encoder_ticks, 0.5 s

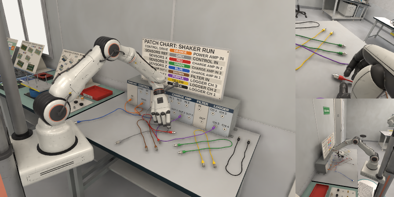R joints -9 48 81 -65 94 133, 664 -65 35, 19 -21 -96, -64 -77 5, 7, tips 24 46 155, 25 87 157, 9 61 105, -14 57 94, -30 55 84. Torso joints 501. Base. Camera -87 -875 705, 53 74 -41, 82 -58 3
1941,2589,2972,1312,3112,3556,7,24,46,155,25,87,157,9,61,105,-14,57,94,-30,55,84,501,0,0,2048

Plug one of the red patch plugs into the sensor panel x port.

1960,2573,3072,1300,2961,3603,6,24,46,155,25,86,157,9,62,105,-14,57,93,-30,55,84,501,0,0,2048
